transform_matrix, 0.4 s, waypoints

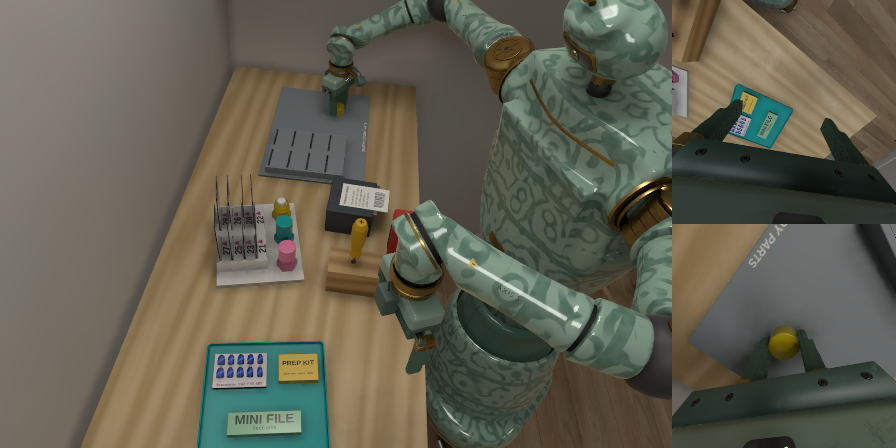R 308 -655 25, -2 2 -100, 81 59 0, 37. L 521 245 277, 0 0 -100, 0 100 0, 110. Base. Camera 788 604 955, -26 -63 -73, -95 30 8
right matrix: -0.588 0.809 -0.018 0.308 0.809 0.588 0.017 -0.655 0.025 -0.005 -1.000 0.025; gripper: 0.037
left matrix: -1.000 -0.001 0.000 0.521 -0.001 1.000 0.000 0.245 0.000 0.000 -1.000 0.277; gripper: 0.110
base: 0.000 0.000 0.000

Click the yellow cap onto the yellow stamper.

right matrix: -0.595 0.804 -0.017 0.315 0.804 0.595 0.017 -0.646 0.024 -0.004 -1.000 0.054; gripper: 0.000
